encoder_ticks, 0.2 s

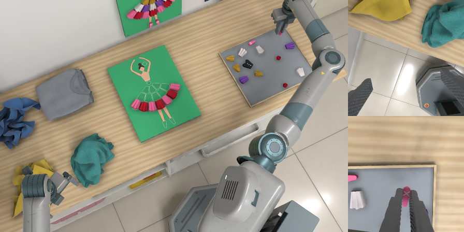R joints 105 96 -106 63 -91 87 5, 326 -879 869, 0 0 -100, -61 -79 0, 14. L joints 122 52 -104 102 -68 98 -130, 560 322 1104, 0 0 -100, 0 -100 0, 128. Torso joints 642. Base. Camera 118 228 2479, 21 -27 -94, -81 -59 -1
3237,3142,837,2769,1016,3044,2104,14,3440,2638,870,3210,1272,3161,564,128,642,0,0,2048

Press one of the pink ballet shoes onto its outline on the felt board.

3284,3182,836,2962,986,3088,2264,9,3440,2637,870,3210,1272,3161,564,128,642,0,0,2048
